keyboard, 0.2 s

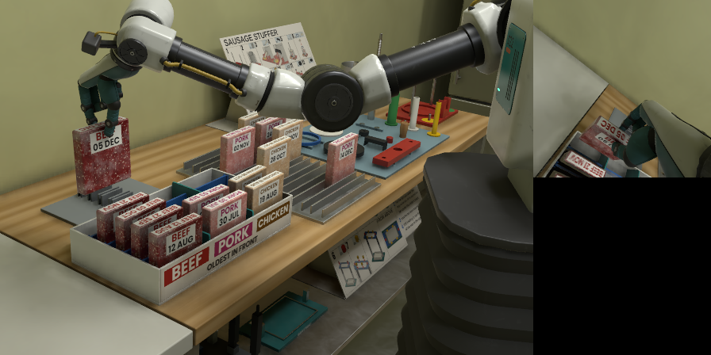R -264 388 1109, 2 100 -2, -82 3 58, 9, tips 16 29 124, 15 61 125, 7 45 63, -10 43 56, -22 41 51. Base. Camera 638, 2 39 92, 100 -6 0

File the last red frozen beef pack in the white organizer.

> d4 f24 w3 q1 x9
